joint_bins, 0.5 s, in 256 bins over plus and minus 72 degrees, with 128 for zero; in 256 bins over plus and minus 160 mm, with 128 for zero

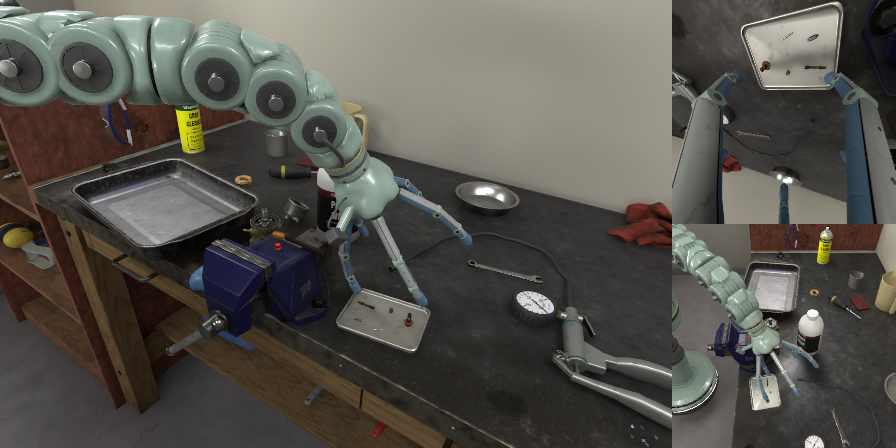R joints 34 30 18 1 10 19 -90, 447 -686 82, 33 -44 -83, 93 32 19, 182, tips 0 -101 191, 95 -31 191, 59 81 192, -59 81 192, -95 -31 192. Torso joints 225. Camera -115 -677 456, 84 16 -51, 21 -98 3

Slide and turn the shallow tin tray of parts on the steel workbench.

111 132 135 123 108 131 205 255 128 128 128 128 128 128 128 128 128 128 128 128 128 128 128 126
